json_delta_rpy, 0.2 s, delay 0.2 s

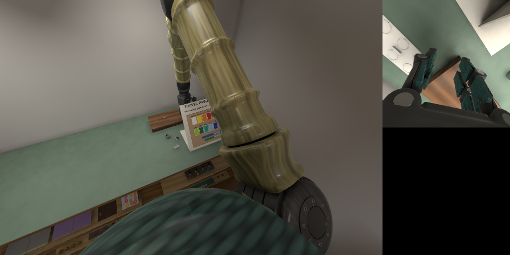R 759 -413 89, -1 0 -100, -40 92 0, 44. Base. Head -33 48. Camera 116 -43 727, 56 -37 -74, -55 -83 0

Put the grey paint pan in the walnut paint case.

{"arm": {"position": {"x": -13.5, "y": 50.0, "z": -4.4}, "rotation": {"roll": -0.2, "pitch": 0.0, "yaw": -6.8}}}
